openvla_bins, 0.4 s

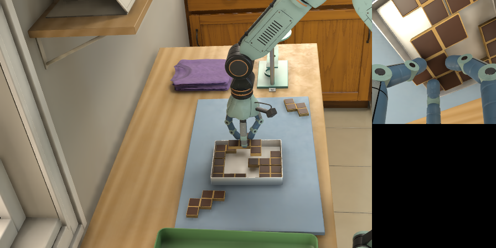R 169 38 1466, 11 80 58, -91 32 -27, 28, tips 0 -19 146, 22 12 147, -19 10 146. Base. Camera 1868, -12 -80 -59

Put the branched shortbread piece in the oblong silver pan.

118 163 105 126 129 128 24 128 128 128 128 128 128 128 128 128 128 128 128
